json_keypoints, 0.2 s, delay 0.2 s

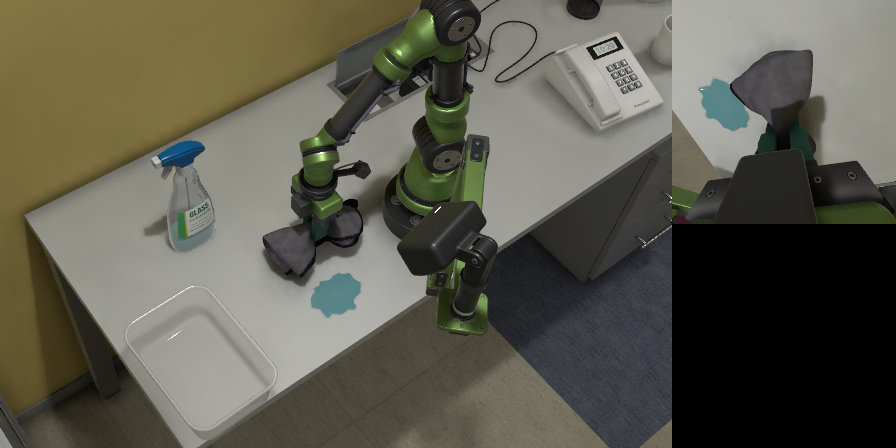R 207 127 75, 0 -1 -100, 69 -73 0, 20. Camera 119 1077 1404, 3 -59 -81, -99 -13 6
{"arm": {"points": [207.4, 128.1, 195.3, 193.8, 141.7, 75.2, 220.9, 112.9, 75.4]}}

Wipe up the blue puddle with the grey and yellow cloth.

{"arm": {"points": [195.9, 139.9, 194.3, 185.7, 151.1, 74.2, 207.0, 128.8, 74.3]}}
